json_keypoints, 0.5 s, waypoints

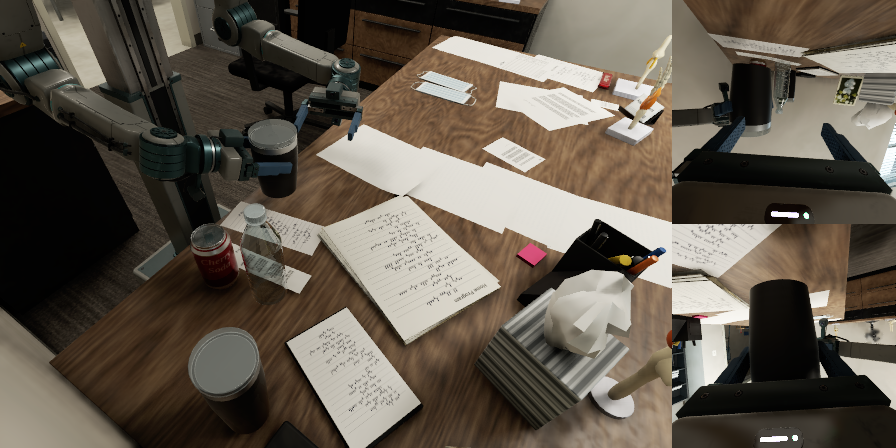R 359 -59 142, 42 84 -34, -90 44 -1, 90. L 397 69 149, 29 -95 -15, 96 30 0, 110. Camera 772 -517 566, -35 61 -72, 85 52 2
{"right": {"points": [308.4, -159.6, 182.6, 408.0, -82.9, 142.2, 309.2, -34.2, 141.2]}, "left": {"points": [362.1, 182.5, 166.6, 459.2, 88.2, 149.1, 335.0, 49.8, 149.2]}}

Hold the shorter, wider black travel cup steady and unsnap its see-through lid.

{"right": {"points": [326.4, -139.9, 123.8, 402.7, -45.4, 83.0, 316.7, -18.9, 82.8]}, "left": {"points": [329.3, 162.8, 133.2, 413.1, 55.1, 133.8, 284.9, 33.7, 133.5]}}
